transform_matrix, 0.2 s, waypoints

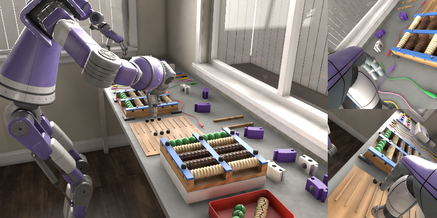R 382 -219 82, 0 0 -100, 1 100 0, 20, tips 15 22 124, 15 72 126, 6 43 74, -10 40 66. L 350 358 196, 0 0 -100, -86 51 0, 61, tips 15 -9 124, 21 -85 125, 4 -85 125, -12 -85 122. Base. Camera 41 -1385 611, 29 87 -39, 95 -32 -1
right matrix: -1.000 0.006 0.004 0.382 0.006 1.000 0.002 -0.219 -0.004 0.002 -1.000 0.082; gripper: 0.020; thumb: 0.015 0.022 0.124; index: 0.015 0.072 0.126; middle: 0.006 0.043 0.074; ring: -0.010 0.040 0.066
left matrix: -0.506 -0.862 0.004 0.350 -0.862 0.506 0.000 0.358 -0.002 -0.004 -1.000 0.196; gripper: 0.061; thumb: 0.015 -0.009 0.124; index: 0.021 -0.085 0.125; middle: 0.004 -0.085 0.125; ring: -0.012 -0.085 0.122
base: 0.000 0.000 0.000

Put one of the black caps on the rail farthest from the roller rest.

right matrix: -1.000 0.008 -0.002 0.379 0.008 1.000 0.001 -0.261 0.002 0.001 -1.000 0.063; gripper: 0.021; thumb: 0.015 0.021 0.124; index: 0.015 0.071 0.126
left matrix: -0.506 -0.862 0.004 0.350 -0.862 0.506 0.001 0.358 -0.002 -0.003 -1.000 0.196; ring: -0.012 -0.084 0.122
base: 0.000 0.001 0.000
